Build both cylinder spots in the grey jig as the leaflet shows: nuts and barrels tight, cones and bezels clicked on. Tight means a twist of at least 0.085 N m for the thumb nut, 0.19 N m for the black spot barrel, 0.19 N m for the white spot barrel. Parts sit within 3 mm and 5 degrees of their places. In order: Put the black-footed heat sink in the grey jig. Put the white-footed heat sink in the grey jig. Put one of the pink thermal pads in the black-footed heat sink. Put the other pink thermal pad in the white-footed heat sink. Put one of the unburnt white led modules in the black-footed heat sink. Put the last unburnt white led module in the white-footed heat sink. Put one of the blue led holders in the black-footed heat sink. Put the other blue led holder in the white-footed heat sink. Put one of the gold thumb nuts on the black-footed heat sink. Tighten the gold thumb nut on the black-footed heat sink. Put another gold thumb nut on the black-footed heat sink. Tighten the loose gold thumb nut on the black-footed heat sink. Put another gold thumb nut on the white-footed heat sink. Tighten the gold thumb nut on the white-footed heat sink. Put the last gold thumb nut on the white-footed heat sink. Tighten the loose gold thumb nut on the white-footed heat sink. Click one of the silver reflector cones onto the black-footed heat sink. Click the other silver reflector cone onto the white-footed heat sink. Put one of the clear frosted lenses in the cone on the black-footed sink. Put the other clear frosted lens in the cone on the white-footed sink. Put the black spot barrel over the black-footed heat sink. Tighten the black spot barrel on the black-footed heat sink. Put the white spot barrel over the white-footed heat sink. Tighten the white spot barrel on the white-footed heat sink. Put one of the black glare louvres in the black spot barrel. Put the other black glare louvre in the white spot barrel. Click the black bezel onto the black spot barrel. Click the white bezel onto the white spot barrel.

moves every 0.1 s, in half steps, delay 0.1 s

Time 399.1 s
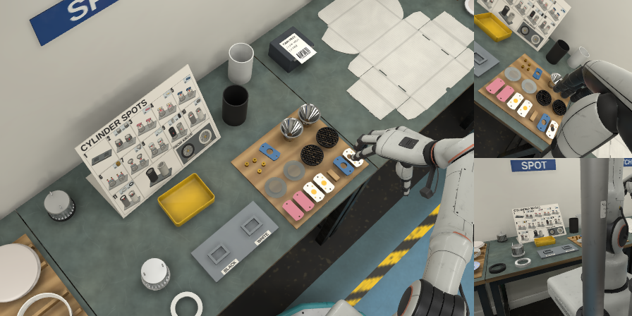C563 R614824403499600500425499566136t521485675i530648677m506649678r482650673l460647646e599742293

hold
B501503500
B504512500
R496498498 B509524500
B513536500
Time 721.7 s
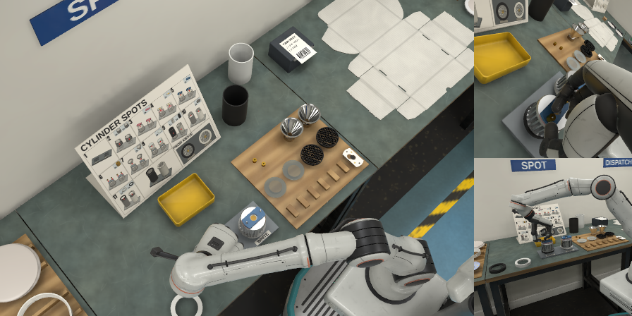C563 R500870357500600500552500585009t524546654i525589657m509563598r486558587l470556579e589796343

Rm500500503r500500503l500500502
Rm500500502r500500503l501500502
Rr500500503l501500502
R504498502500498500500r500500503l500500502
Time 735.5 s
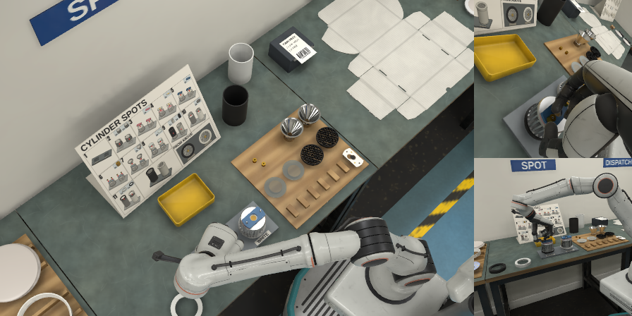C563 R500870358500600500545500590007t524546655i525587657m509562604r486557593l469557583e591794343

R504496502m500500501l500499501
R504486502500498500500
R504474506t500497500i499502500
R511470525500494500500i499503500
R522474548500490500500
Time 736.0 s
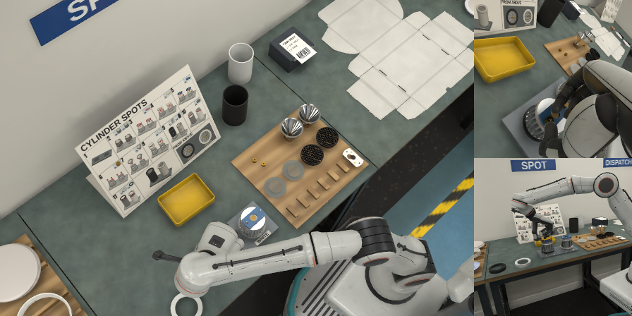C563 R500868358500600500544500590008t524545655i525588657m509562605r486557594l469555584e592793343

R531486570500488500500
R537498586500486500500
R540506594500484500500
R541510592502482501500
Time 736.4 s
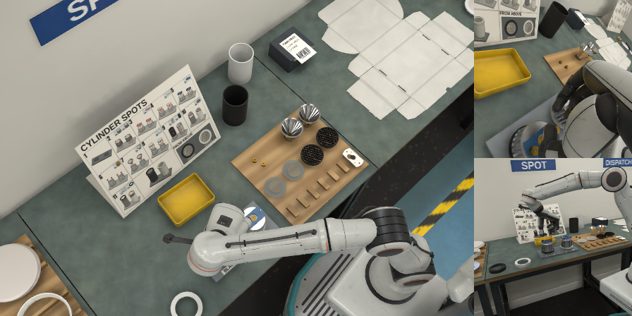C563 R506865373500600500535500594012t524543655i524590657m509562605r486557594l469555584e601788348

R540516594502484501500
R540520594502484501500
R540520594502484501500
R542522595502484501500
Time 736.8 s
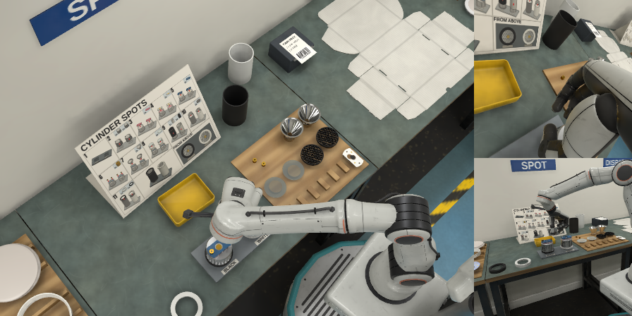C563 R514869393500600499522501597012t524543655i524590657m509562605r486557594l469555584e613783354

R542524595502484501500
R540524594502484501500
R538524593502484501500
R539526591504484502500
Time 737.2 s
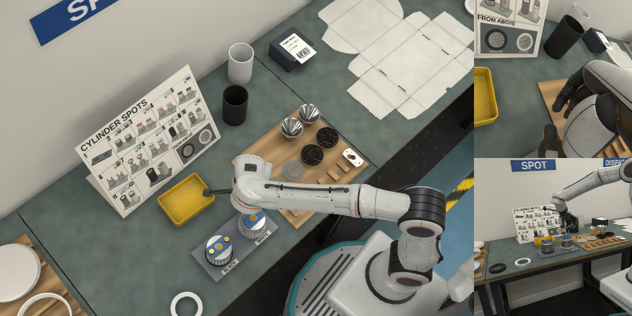C563 R523874414501600499510501600012t524543655i524590657m509562605r486557594l469555584e621780357

R537526586504484502500
R535522580504486502500
R529520566502490501500
R524516553502492501500
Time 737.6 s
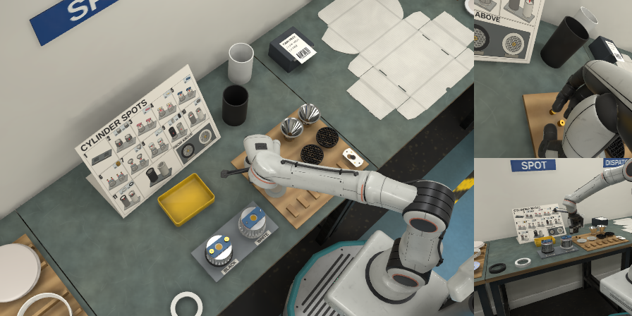C563 R530880433501600499497501600012t524543655i524590657m509562605r486557594l469555584e624780360

R517512539504494500500
R511506525504496502500
R506502511502498501500
hold
